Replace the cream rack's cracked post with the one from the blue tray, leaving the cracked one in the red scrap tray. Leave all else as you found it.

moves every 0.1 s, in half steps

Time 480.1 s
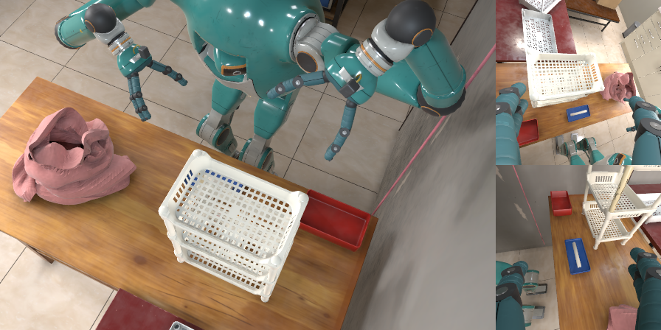C562 R453734424560563450444489418126t500425646i512574647m488574647e378748491 L529666362438573470429464560126t500575645i512426647m488426647e605685393

hold
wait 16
R500496500 L500496500
R500482500e487462513 L502482504e502486502
R500464502498500502500e482426529 L504462506498500502500e506466508
R502448502e486410533 L504446508e509448515
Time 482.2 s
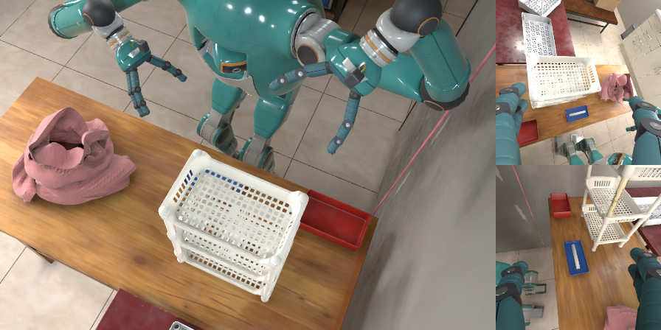C562 R453728424559563450444487418126t500425646i512574647m488574647e376739493 L530660363437572470429464561126t500575645i512426647m488426647e606681394

R502446502498500500500e492412532 L504448504498500500500e511440521
R500452500e496422530 L502452500e513440525
R498464500e502434530 L498464496e515444525
R498484498504500498500e510450535 L494484494502500498500e517452525
R498502498e507474524 L493504490504500498500e511474515
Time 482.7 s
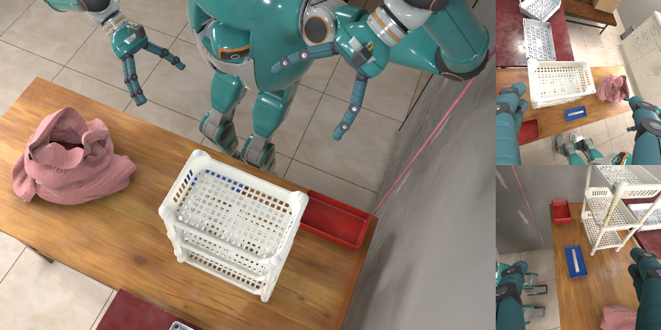C562 R453717424560563450444488418126t500425646i512574647m488574647e376719501 L530649363438572470429464561126t500575645i512426647m488426647e609666400

Re501494510
R500508500
hold
hold
hold
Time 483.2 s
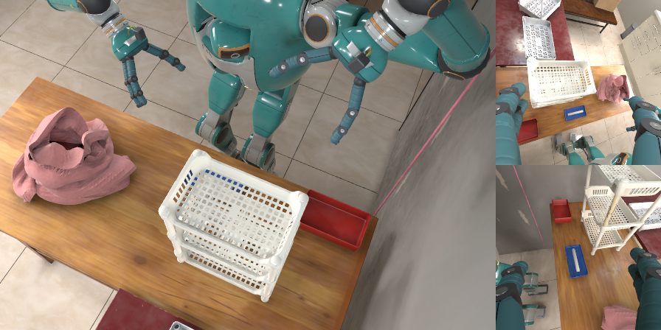C562 R453719424560563450444489418126t500425646i512574647m488574647e376718503 L529651362438573471429464560126t500575645i512426647m488426647e610665401

hold
hold
B500499503
B500496513
B501492529
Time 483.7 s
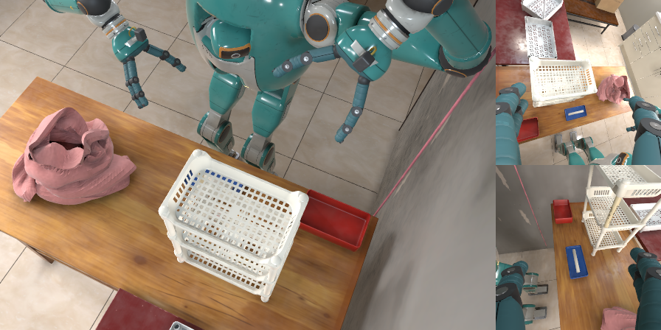C562 R454719423561563452446489417126t500425646i512574647m488574647e375718501 L532651363439573469427464558126t500575645i512426647m488426647e611665403

B502487544
B503484556
B503481564
B503480569
B503480569
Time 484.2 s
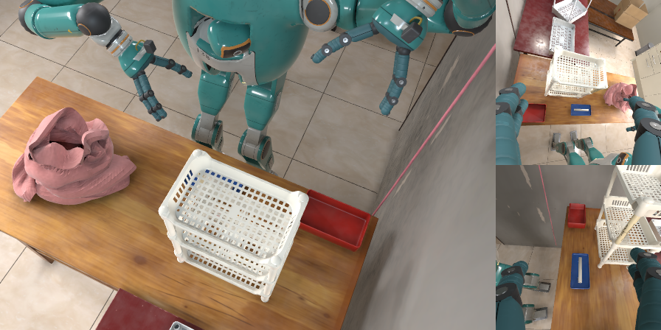C562 R461719417569563465464489407126t500425646i512574647m488574647e368718476 L549651374446573457417464543126t500575645i512426647m488426647e619665430

B503482565
B503484557
B503487547
B502491533
B500495516
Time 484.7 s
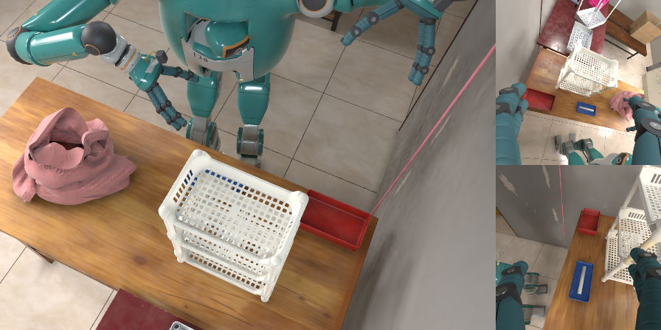C562 R470719411575563480484489402126t500425646i512574647m488574647e367718451 L565651388456573447410464525126t500575645i512426647m488426647e622665456

hold
hold
hold
hold
hold
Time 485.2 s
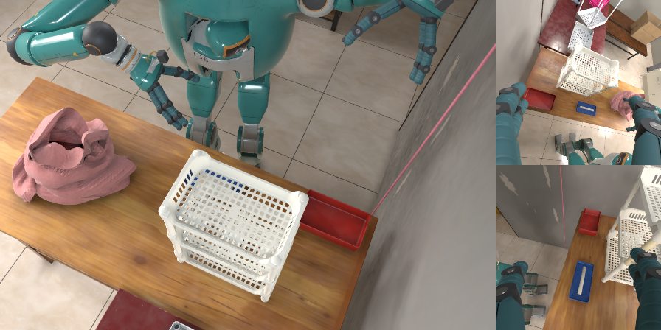C562 R470719412575563480483489402126t500425646i512574647m488574647e367718450 L565651388456573447410464525126t500575645i512426647m488426647e622665457

hold
hold
hold
R508496492500502504500t500505500i500495500m500495500 L492518506500508504500t500495500i500505500m500505500
R515492487502504506500t500512500i500488500m500488500 L481538511497516510500t500488500i500512500m500512500
R519490483502504508500 L479558515495524516500t500488500i500512500m500512500
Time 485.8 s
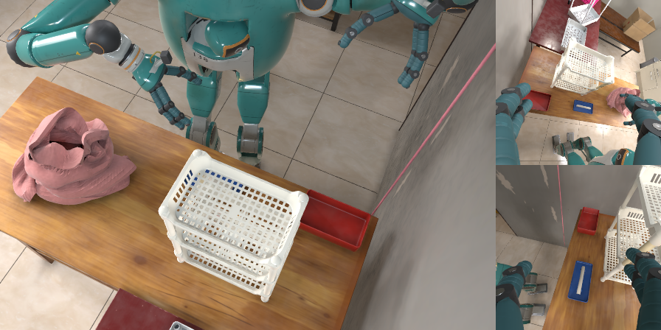C562 R472718410573565479482489402115t500433646i512565647m488565647e368717447 L562656390449570450414460532116t500567646i512434647m488434647e623672454

R521490481504504508500t500510499i500490499m500490499 L477570519493530520500t500490500i500511500m500511500
R527484482505506512500t500507500i500489500m500489500 L475582521491534524500t500493500i500511500m500511500
R533476482505508516500t500506500i500489500m500489500 L475586521489536523500t500494500i500511500m500511500
R537474480507508516500t500505500i500488500m500488500 L475590519485536523500t500495500i500511500m500511500
R539472478507508516500t500506500i500489500m500489500 L473594514483536523500t500494500i500511500m500511500
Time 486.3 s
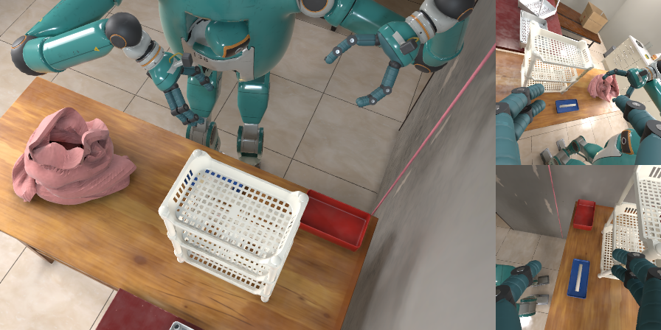C562 R480713404562576479478492403089t500444646i512549647m488549647e379707433 L555679395421550464440450562089t500556646i512450647m488450647e621712445

R541470476505508518500t500507500i500488500m500488500 L471594508481534523500t500493500i500511500m500511500
R544468474505508520500t500508500i500488500m500488500 L468592504479532523500t500492500i500510500m500510500
R544468472505510522500t500509500i500488500m500488500 L464592500475530523500t500491500i500505500m500505500
R544468472503510522500t500509500i500488500m500488500 L458590496473528520500t500491500i500504500m500504500
R542472466499510522500t500509500i500495500m500495500 L454584493473524518500t500491500
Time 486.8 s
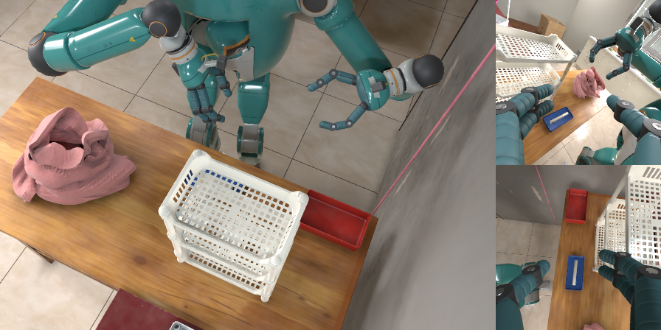C562 R492705397543587478471490405060t500456646i512532647m488532647e398690419 L544704396405525481471458586066t500544646i512461647m488461647e603748449

R538478458495510522500t500509500i500495500m500495500 L450582491471522516500t500499499i500504499m500504499
R539480456493510522500t500511500i500496500m500496500 L445580487471518514500t500487498i500513498m500513498
R537482456493510522500i500499500m500499500 L439578484471514510500t500496500i500503500m500503500
R533490452491510522500t500509498i500491498m500491498 L435576482473512508500t500498500i500497500m500497500
R527498447489512521500t500503500i500499500m500499500 L433572482476510505500i500493501m500493501
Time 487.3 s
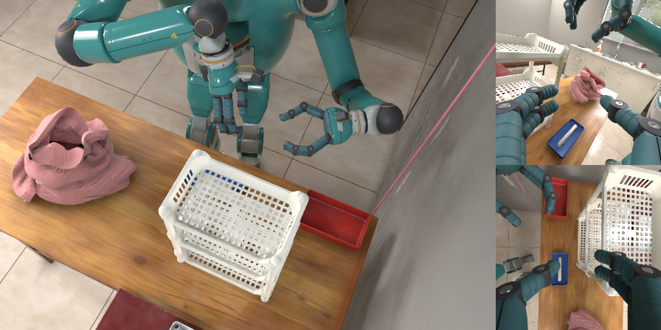C562 R501701384522593469466477409040t500469645i512526646m488526646e418676414 L528725392401510491489480597055t500537645i512465646m488465646e581765455

R525502445489512523500t500509498i500493499m500493499 L429570482476508501500
R525504447489512523500t500501501i500503501m500503501 L431568480478506499500
R521510449489510521500 L433564476482504495500t500501500
R517516451489510521500t500498501 L439556472484500493500e458510496
R515518453489512521500 L454542465488492491500e466506496
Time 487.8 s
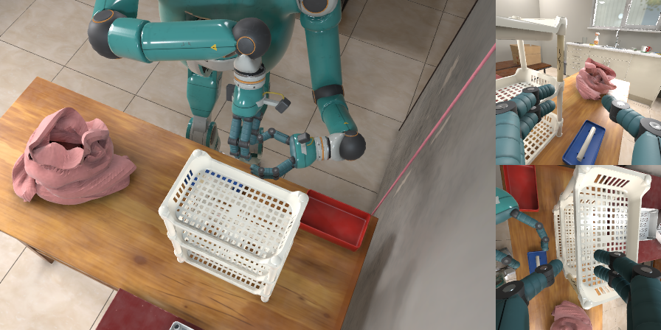C562 R506704369498591459463461416040t500471646i512528647m488528647e436670415 L510742385401511493492498600060t500539645i512462647m488462647e567770456

R513518457491512522500 L470532460492486492500e476504497
R508518466493508518500 L491516455496478496500
R503520478495506514500 L503506452500474498500
R501518484495506512500 L506500458500476498500
R503516486497506510500 L506498468500482500500
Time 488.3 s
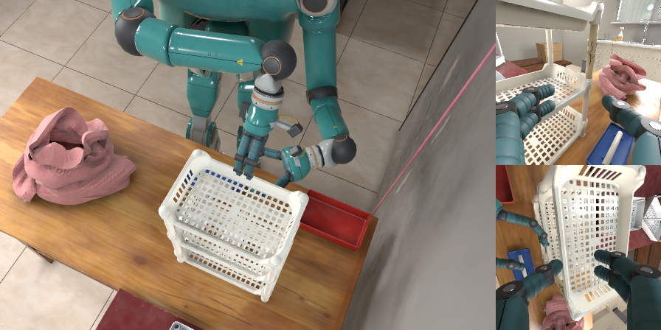C562 R507709362481587455463451421040t500471646i512528647m488528647e449669416 L508745373405514473473500596060t500539645i512462647m488462647e563771456

R503510490498504506500 L505500484
hold
L500500500
hold
R500504500 L498500500
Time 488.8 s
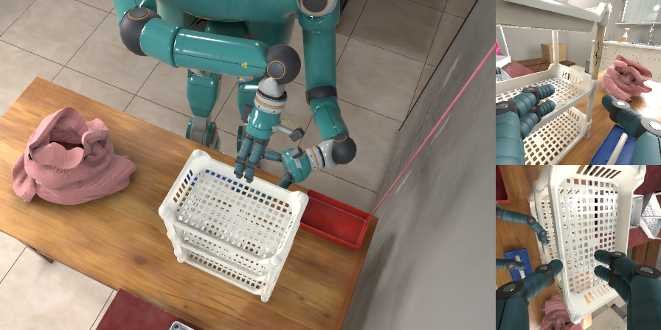C562 R507709361479587455463450422040t500471646i512528647m488528647e452670417 L509745372405514471471500596060t500539645i512462647m488462647e563771455

R500518500 L488502495
R500534500502498500500 L476504493
R498540500 L475506491
R498536500 L476506493
R500532500 L480504495
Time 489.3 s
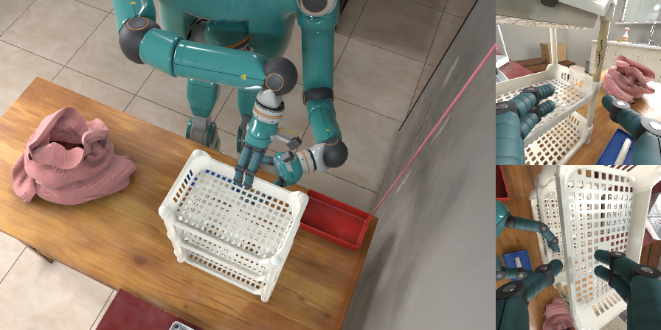C562 R507718361479587455464451421040t500471646i512528647m488528647e450675416 L503746370405514472471500596060t500539645i512462647m488462647e560771454

R502526500t500505500i500495500m500495500 L484502495498498498500e484502497
R500520500i500494500m500494500 L486502495
R500514500t500505500 L490502495500500500500
Rt500505500i500494500m500494500 L496504498
R500502500t500505500i500494500m500494500 L500508500
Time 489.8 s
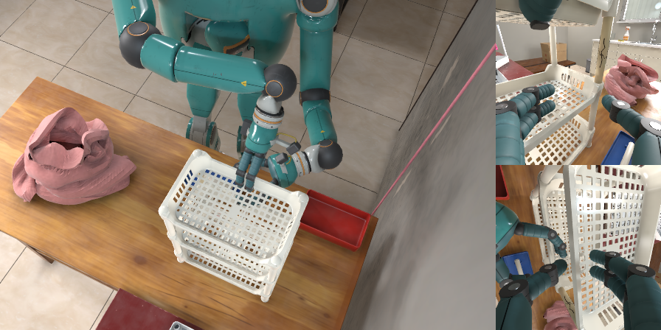C562 R507722361479587455464451421026t500478646i512521647m488521647e450678415 L501747369405514471471501596060t500539645i512462647m488462647e557771454

Rt500505500i500494500m500494500 L500508500
Rt500505500i500494500m500494500 L500508500
Rt500505500i500494500m500494500 L500508500
Rt500505500i500494500m500494500 L500508500
Rt500505500i500494500m500494500 L500508500
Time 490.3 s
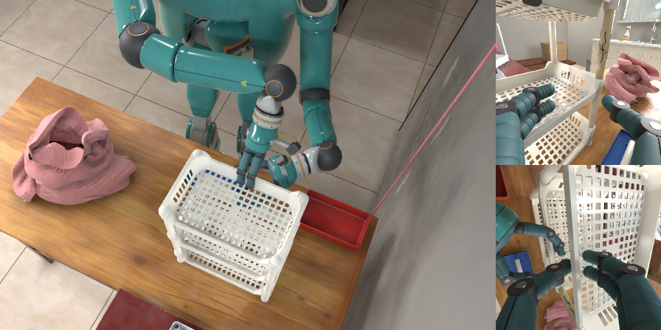C562 R507722361479587455464451421010t500485646i512513647m488513647e450678415 L501749369405514471471501596060t500539645i512462647m488462647e557772454

Rt500505500i500494500m500494500 L500508502
Rt500503500i500494500m500494500 L500506502
R500500500498500502500t500500499i500494500m500494500 L500506500
R500502502488498507500t500509496i500494497m500494497e500490502 L500508500
R502502502475498511500t500522489i500485492m500485492 L500508500
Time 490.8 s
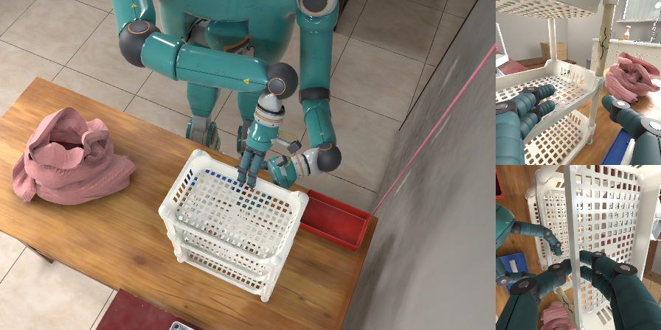C562 R507722361477583450466444424001t500488645i512506647m488506647e450677415 L501750369405514471471501596060t500539645i512462647m488462647e557772455

R502500504469500512500t500533480i500477486m500477486 L500510500
R504500504467500514500t500532479i500476485m500476485 L500512500
R504498504467500516500t500531479i500474484m500475484 L500514500
R502496504469500512500t500530480m500474484 L500516500
R502490502482500507500 L502518500m500501500
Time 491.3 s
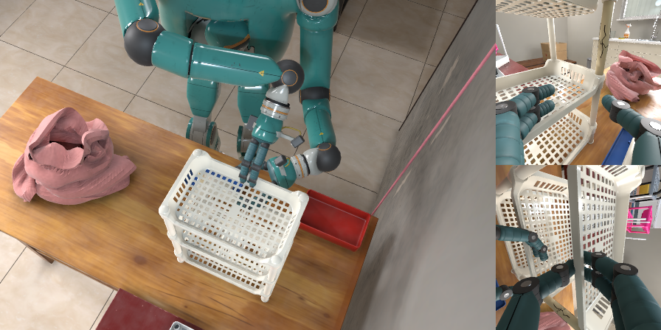C562 R507723361468562429475422443000t500492643i512506646m488506646e452677416 L500751369405514471471503596060t500539645i512462647m488461647e557772455

R502484500t500529481 L502520500
R500480498498502502500 L500522500
R500476498t500530479 L500526500
R502472500 L502528500m500502500
R500470502 L502530500
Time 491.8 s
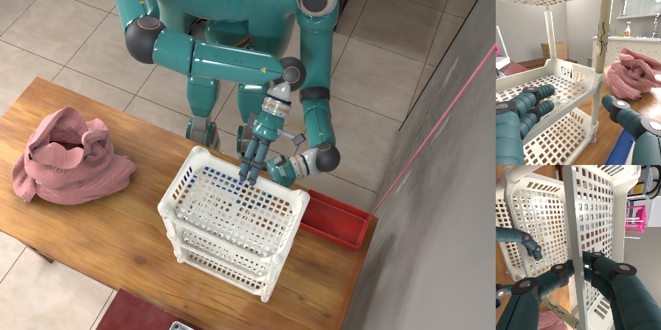C562 R507720361467561428475421444000t500491643i512505646m488505646e453675416 L500751369406515470471506595061t500539645i512462647m488461647e558772455

R502486504 L502532502
R502502498t500530481 L504534500
R502500496 Lm500504500
Lm500505500
L504532500
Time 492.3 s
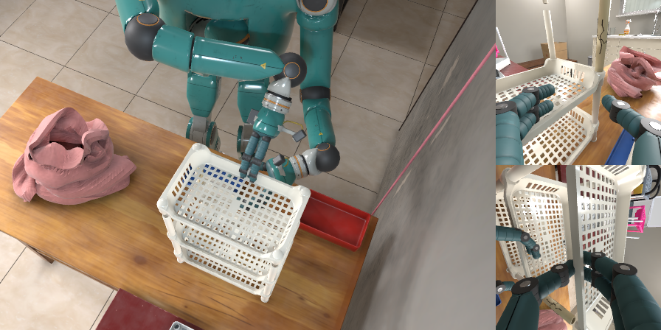C562 R507717361467561428475421444000t500492643i512505646m488505646e453674417 L500752369406515470471508595061t500539645i512462647m488460646e558772455

Lm500505500
Lm500506500
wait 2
Lm500506500
R500498496
R500498494
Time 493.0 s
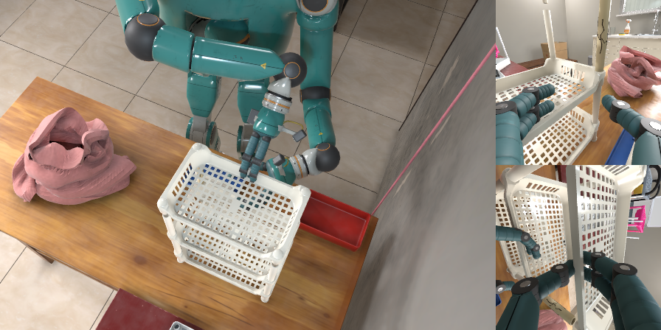C562 R507718362467561428475421444000t500492643i512505646m488505646e453674417 L500752369406515470471508595060t500539645i512462647m488461646e558772455

Lm500506501
hold
Lm500506501
Lm500507500
R500494496 L502526500
R500482498502500498500 L502512500
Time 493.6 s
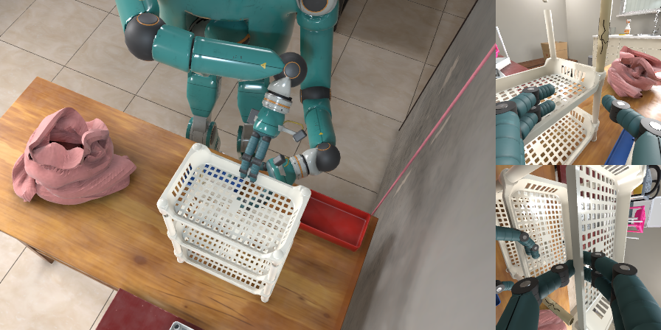C562 R507716361467561428475421444000t500492643i512505646m488505646e453674417 L500752369406516470471507595060t500539645i512462647m488462647e558772455

R482466505504492498500e464470496 L502500500e490502501
R451452517504480500500e416456491 L502488500e488500497
R420446525504470502500e374456495 L498478500m500503500
R398444526506462502500e343462505 L498470500m500501500
R389454522508458504500t500529482i500474483m500474483e329472520 L504474502t500492500i500505500m500506500
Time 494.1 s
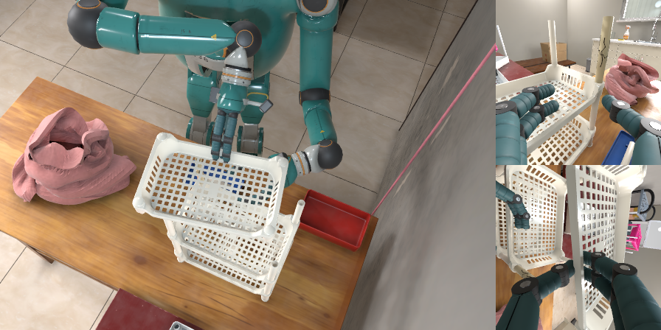C562 R489703366486565425491424436000t500492643i512505646m488505646e428664416 L501746369405514471471501596057t500539645i512462647m488467647e557771453

R381466519508456504500e324488538 L514484505t500490500m500505500
R379476517506456504500e324500558 L524482507t500495500i500505500
R375484515506458504500 L533476512t500495500i500505500
R375502515508462504500 L511468515500510506500i500505500
R377510513506464504500 L461452512497524516500i500502499m500502499
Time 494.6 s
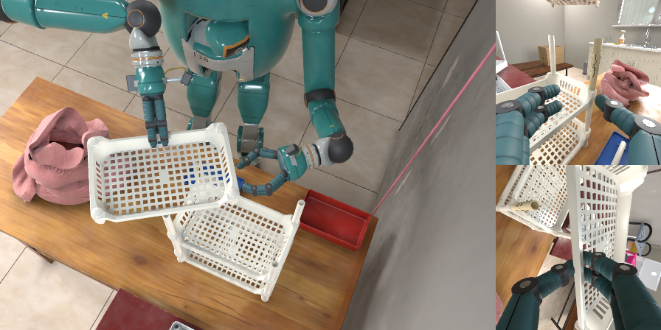C562 R457698371513569429520428434000t500492643i512505646m488505646e382665433 L504738372404511476476501597042t500530645i512469647m488472647e561770452

R383522509504466504500 L433450508497530520500t500490497i500507498m500508498
R391534508506468502500e410520607 L437458508497524516500t500499500i500502500m500499500
R401542506506472502500 L462474506497514510500t500502501m500498501
R412546505504474502500 Lt500505501m500496501
R420552503504474502500
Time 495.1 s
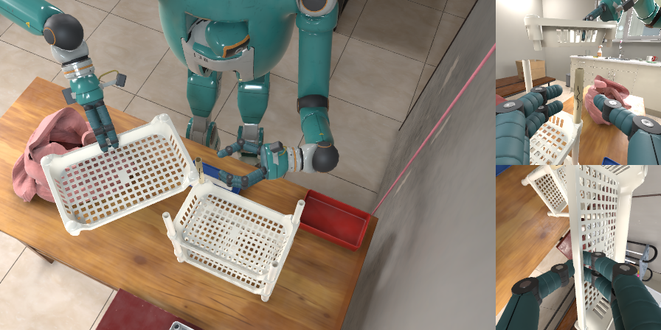C562 R430709374530572438539431439000t500492643i512505646m488505646e359671460 L493730374400500491491501600040t500529645i512472647m488472647e555768444

R426560500504476502500 Lt500501500
R434566496504478502500 L500502500
R442572495504478502500
R450580493504478502500 L500502500
R457588487502478502500
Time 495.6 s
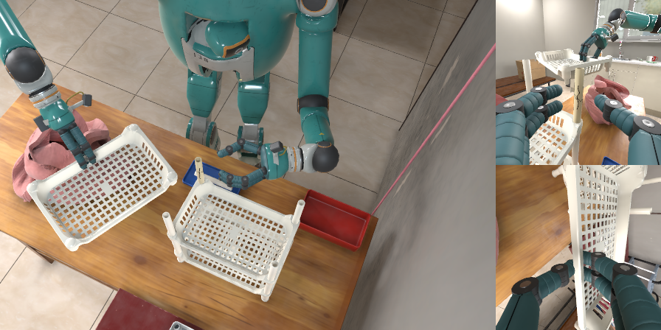C562 R414728373541575448552434446000t500492643i512505646m488505646e354677469 L493730374400500491491501600040t500529645i512472647m488472647e555768444

R467598482502476502500
R477606477504474500500e506550466
R490612471504472500500
R500616468504470502500
R512620465504470502500
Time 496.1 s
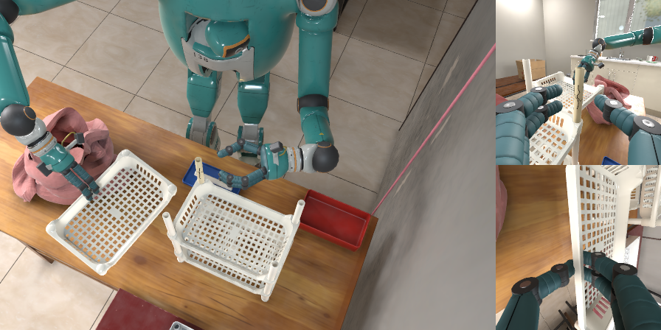C562 R410758366553576463564436459000t500492643i512505646m488505646e357694459 L493730374400501491491501600040t500529645i512472647m488472647e555768444

R524612461504470502500
R526608467504472502500e554574433
R521600475504476504500e555560443
R513582485504484508500
R506562494505494512500
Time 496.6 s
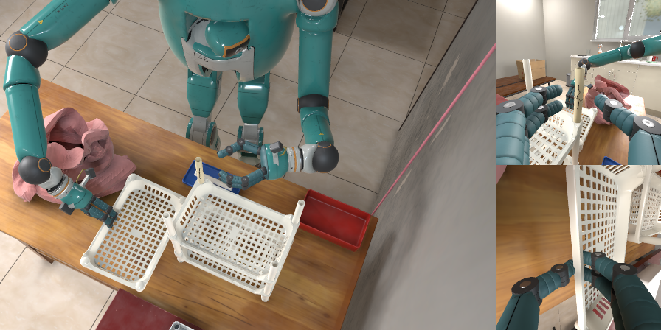C562 R416785359556580478574440471000t500492643i512505646m488505646e371713442 L493730374400501491491501600040t500529645i512472647m488472647e555768444

R502546498503500512500
R500538498503500512500
R500538500503500510500
R500534500504500508500
R500530502504500506500
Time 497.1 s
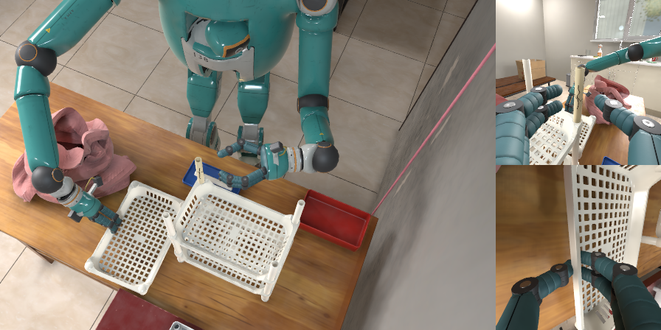C562 R416795359548586481580448469000t500491644i512505645m488505645e376716439 L493730374400500491491501600040t500529645i512472647m488472647e555768444

R500524500502500506500
R500516500t500516492i500486493m500486493
R500506500t500501500i500500501m500500501
R500496500t500499499i500502500m500502500
R498492500t500499499i500503500m500503500
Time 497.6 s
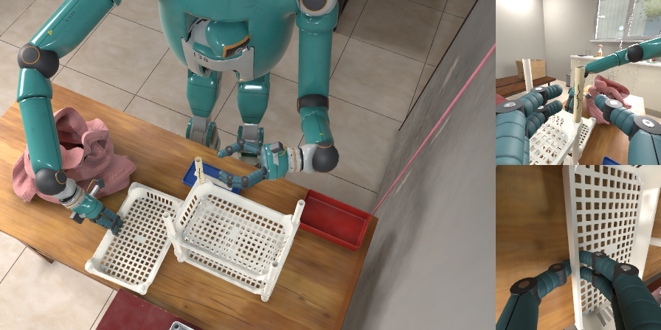C562 R416797359547586482581450469002t500488645i512507646m488507646e377718438 L493730374400500491491501600040t500529645i512472647m488472647e555768444

R498490500t500498499i500503500m500503500
R498490500t500492500i500511500m500511500
R498492500t500483501i500517501m500517501
R500492500t500481501
R500492500t500484500
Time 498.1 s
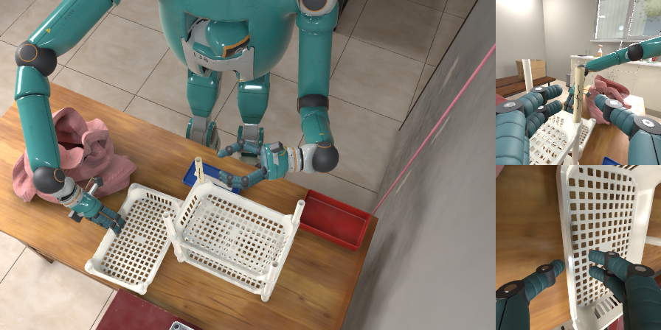C562 R415794359547587482581450469034t500471645i512522647m488522647e376716438 L493730374400500491491501600040t500529645i512472647m488472647e555768444

Rt500494500
Rt500504500
Rt500507501
Rt500506500
Rt500503500
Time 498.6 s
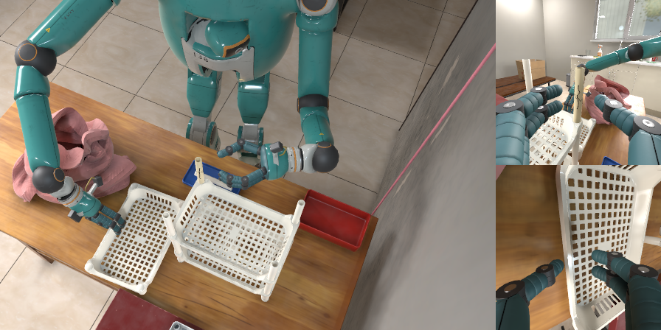C562 R415794359546587482581450469035t500473646i512525647m488525647e376716438 L493730374400500491491501600040t500529645i512472647m488472647e555768444

hold
R500502504
hold
R498502502
hold
hold
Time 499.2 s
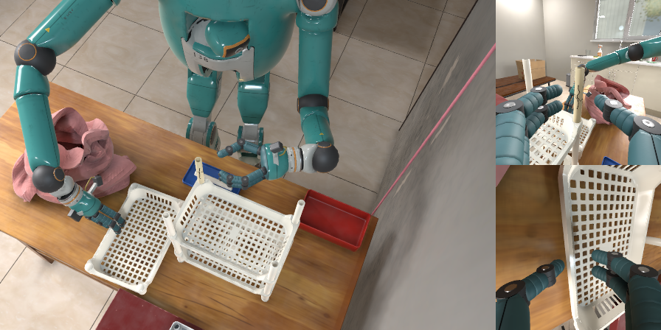C562 R415795360546587482581450469034t500474645i512525647m488525647e375716439 L493730374400500491491501600040t500529645i512472647m488472647e555768444

R500488500500500498500t500497500i500503500m500503500e494488500
R500472502500502496500e488480505
R502448504498504494500i500503500e477472513
R506426504496508492500e469460520
R521414513492512494500
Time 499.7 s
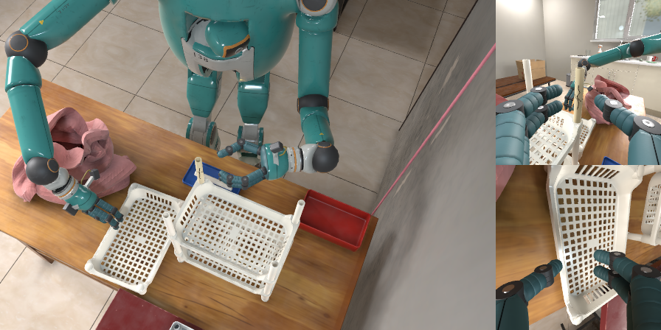C562 R416784360549584479577446467040t500471645i512528647m488527647e371710441 L493730374400500491491501600040t500529645i512472647m488472647e555768444

R535406522486516495500
R545422527484518497500
R550438529482518495500
R552454529484518491500
R549466527489518489500
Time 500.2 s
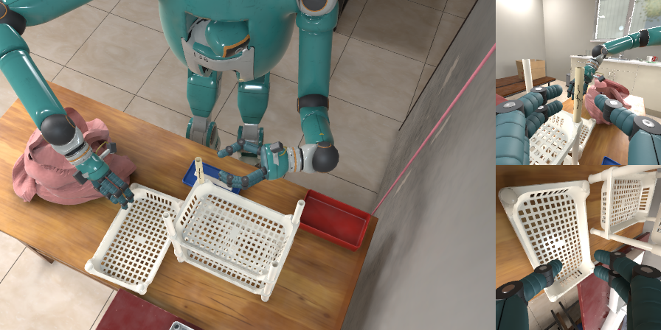C562 R427764367548578459569438463040t500471645i512528647m488528647e361696451 L493730374400500491491501600040t500529645i512472647m488472647e555768444

R547472525491518487500e491478514
R543474522493518484500e493486512
R545478523495518480500
R545482525499518474500
R545480523502520468500
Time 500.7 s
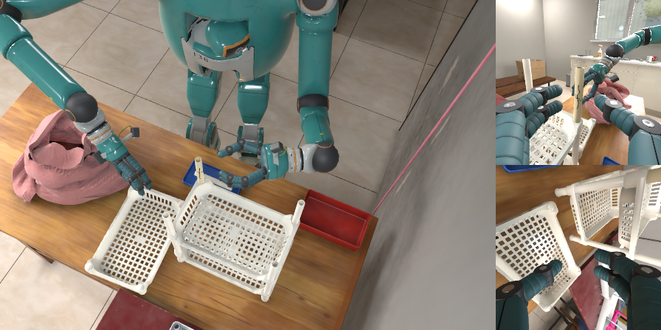C562 R439758373551568447553427457040t500471645i512528647m488528647e359695455 L493730374400500491491501600040t500529645i512472647m488472647e555768444

R547480523504522462500
R547482523509524456500
R545482521513524453500
R541484518517524451500
R537484516519524449500
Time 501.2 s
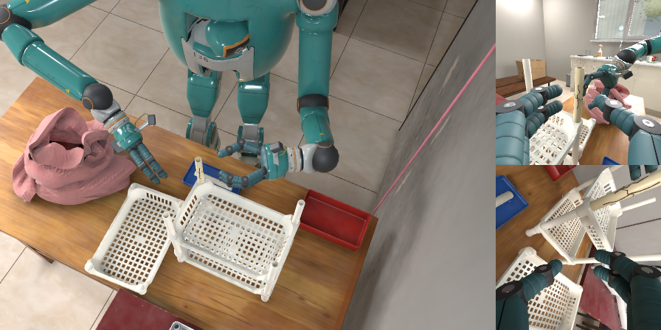C562 R453751379563549439507419442040t500471645i512528647m488528647e359711461 L493730374400500491491501600040t500529645i512472647m488472647e555768444

R535484514521524451500
R533484512523524453500
R531484510523524453500
R531486510523524453500
R532486508525524455500
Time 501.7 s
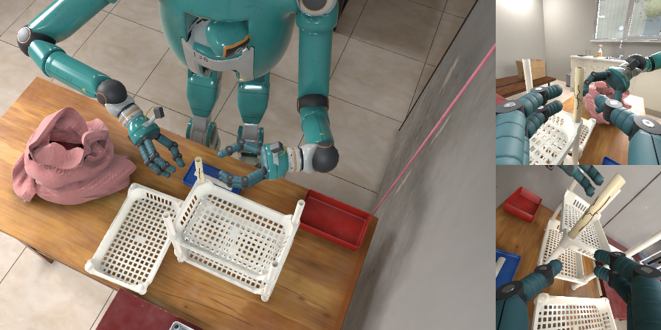C562 R462746382567533433459441430040t500471645i512528647m488528647e365734468 L493730374400500491491501600040t500529645i512472647m488472647e555768444

R530484504527524455500
R532484500527526455500
R534486496528526458500 L498500500t500496500i500504500m500504500
R537488488528528458500 L486502499t500495500i500505500m500505500
R541492478526528461500e603570494 L472502498t500495500i500505500m500505500
